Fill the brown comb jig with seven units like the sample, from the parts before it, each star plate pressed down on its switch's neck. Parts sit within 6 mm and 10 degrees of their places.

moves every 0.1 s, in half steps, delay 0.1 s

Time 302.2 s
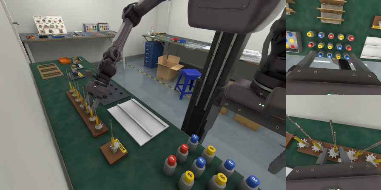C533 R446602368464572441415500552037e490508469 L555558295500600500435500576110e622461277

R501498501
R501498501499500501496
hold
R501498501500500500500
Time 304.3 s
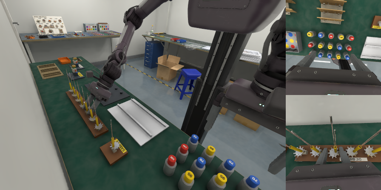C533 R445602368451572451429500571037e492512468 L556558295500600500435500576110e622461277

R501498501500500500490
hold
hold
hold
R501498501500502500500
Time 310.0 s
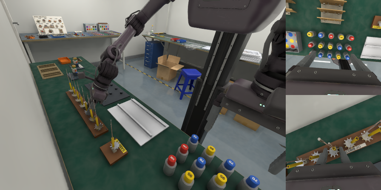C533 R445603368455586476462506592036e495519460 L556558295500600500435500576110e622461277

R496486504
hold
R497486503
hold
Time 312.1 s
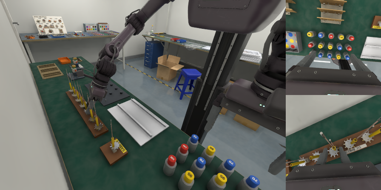C533 R445602369459586469460513591036e494518463 L556558295500600500435500576110e622461277

R492486506
R492482506
hold
R496492504501502501500
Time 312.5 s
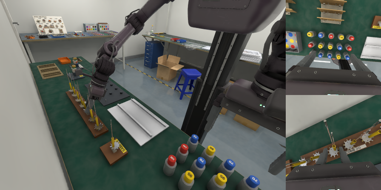C533 R445601369460586469460514591036e494517463 L556558295500600500435500576110e622461277

hold
hold
R500498500
hold
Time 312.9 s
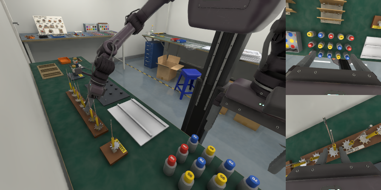C533 R444600369459586470461513591036e494517463 L555558295500600500435500576110e622461277

R501498501499498501500
R503496503500496506500
R506494503501494510500
R507494499502488516500
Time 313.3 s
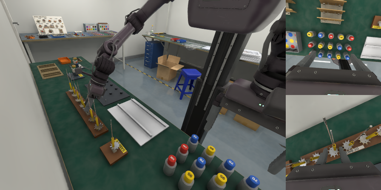C533 R444599369458585470459512591036e494517464 L555558295500600500435500576110e622461277

R508498497500484520500
R508500497500486520500
R507500499502490516500
hold
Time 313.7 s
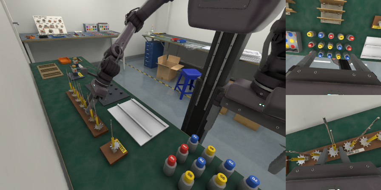C533 R445599369450580466449505586036e494515466 L556558295500600500435500576110e622461277

hold
hold
R501500499
R501502499
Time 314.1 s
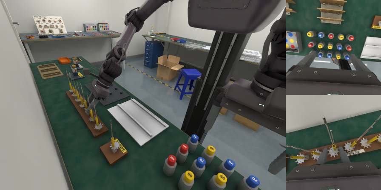C533 R445599369448578465448503585036e493515466 L556558295500600500435500576110e622461277

R503506500
R503510500
R501512501
R501510501
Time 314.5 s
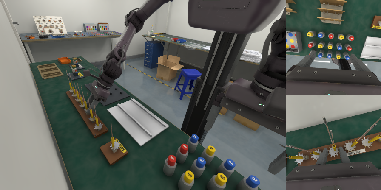C533 R446601368448578465448503585036e494516465 L556558295500600500435500576110e622461277

R501506501
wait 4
R501498501500500500510
R501498501500500500508
hold
hold
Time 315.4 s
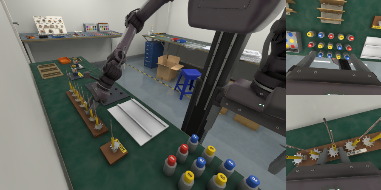C533 R445603368448578465448503585036e494516465 L556558295500600500435500576110e622461277

hold
hold
R504498501
R509488506
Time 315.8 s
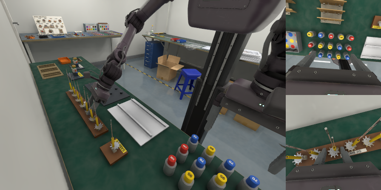C533 R445603368448578465448503585044e494516465 L556558295500600500435500576110e622461277

R513476510499498501500
R517468514494490506500
R517468517493482510500
R511476517490476513500
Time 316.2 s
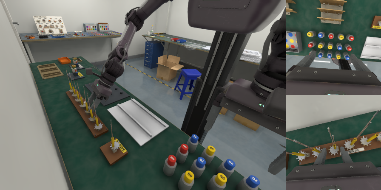C533 R447599370448577464446504584044e494513469 L555558295500600500435500576110e622461277

R507484513489474514500
R506488511487472516500
R506488511486472517500
R506488514487472516500
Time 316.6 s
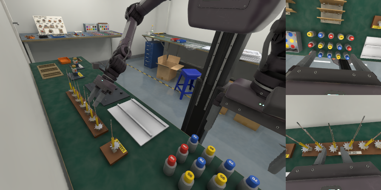C533 R450594373450568446429503571044e493507476 L556558295500600500435500576110e622461277

R506488511489474514500
R503490508492482511500
R503494506496488507500
R503496503497494503500
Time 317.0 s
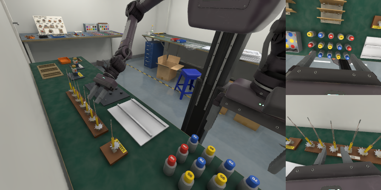C533 R450592375454557432417500556044e493503480 L555558295500600500435500576110e622461277

hold
hold
hold
R504500499
R506500497 B500498500
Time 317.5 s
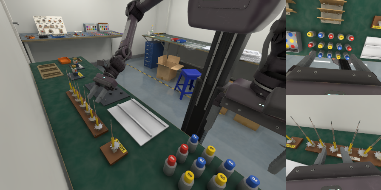C533 R450592376455556430416500554044e493503480 L555558295500600500435500576110e622461277

R507498496 B500496500
R507498496 B500495500
R507500493 B500494500
R510498490 B500493500
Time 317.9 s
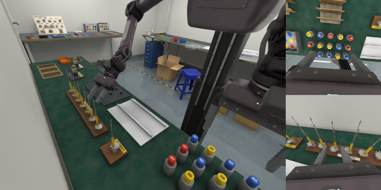C533 R451592375455556430416500554044e493503481 L555558296500600500435500576110e621461278

R513498487 B500492500
R514498486 B500491500
R515498484 B500489500
R515498484 B500488500
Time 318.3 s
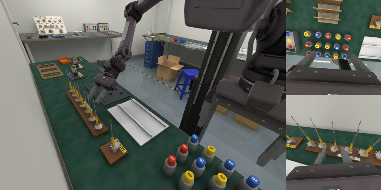C533 R451592375455556430416500554044e491505483 L553558298500600500435500576110e618461281

R517500483 B500488500
R518500482 B500487500
R521498479 B500486500
R522496477 B500485500
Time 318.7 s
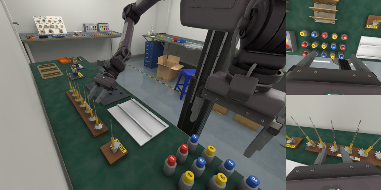C533 R450592375455556430416500554044e488507485 L549558303500600500435500576110e615461285

R521498479 B500485500
R520498477 B500484500
R521498476 B500484500
R522498477 B500484500
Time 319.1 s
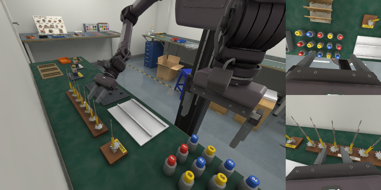C533 R451592375455556430416500554044e484511488 L544558308500600500435500576110e610461291

R522500477 B499484500
R522500477 B499484500
R524498476 B500484500
R522498477 B500484500
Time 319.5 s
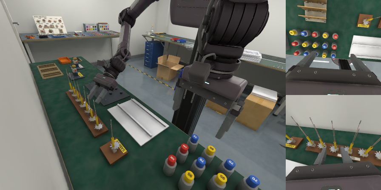C533 R451592375455556430416500554044e480514490 L540558314500600500435500576110e606461296

R521498476 B500484500
R520498477 B500484500
R521498479 B500485500
R521500481 B500486500
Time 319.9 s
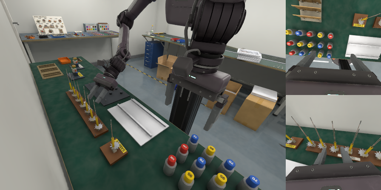C533 R451592375455556430416500554044e477518492 L536558318500600500435500576110e601461302

R520500483 B500486500
R518498482 B500487500
R517498483 B500488500
R515498484 B500489500
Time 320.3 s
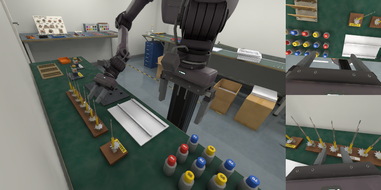C533 R451592375455556430416500554044e474520494 L531558324500600500435500576110e597461306

R514498486 B500490500
R511498489 B500492500
R511498489 B500493500
R510498490 B500494500
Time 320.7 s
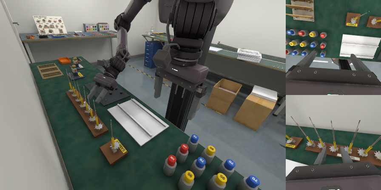C533 R450592376455556430416500554044e472522495 L528558327500600500435500576110e594461310

R507498493 B500495500
R506498497 B500496500
R504498499 B500497500
hold
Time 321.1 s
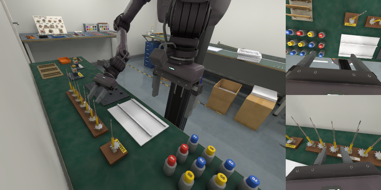C533 R450592375455556430416500554044e471523495 L527558329500600500435500576110e593461311

R503500500
hold
hold
hold
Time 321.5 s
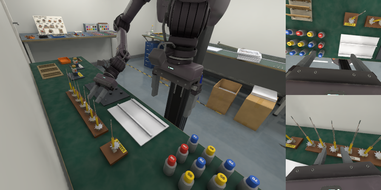C533 R451592375455556430416500554044e471524495 L526558329500600500435500576110e592461312

R500498503
hold
hold
hold
L490498507501508504460
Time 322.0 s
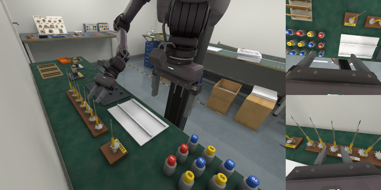C533 R451592375455556430416500554044e471524495 L526558329500600500435500576110e593461312

L475496514501520510460
L456492524502534516460
L439490533503546520500
L431490536503552523500
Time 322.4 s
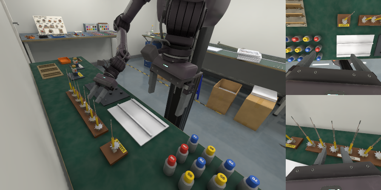C533 R451592375455556430416500554044e471524495 L522557331495600501443496582110e592461312

L428490536503552525460
L430490537503552525460e475496500
L431490536504554524462
L430490537504554524500
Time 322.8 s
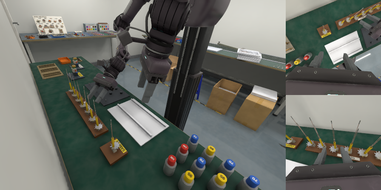C533 R450592375455556430416500554044e471523495 L505555339478597510486487598056e587462312

L430490537504552524500
L431490536503552525500
L430490534504554527500
L427492537504554524500e443506509
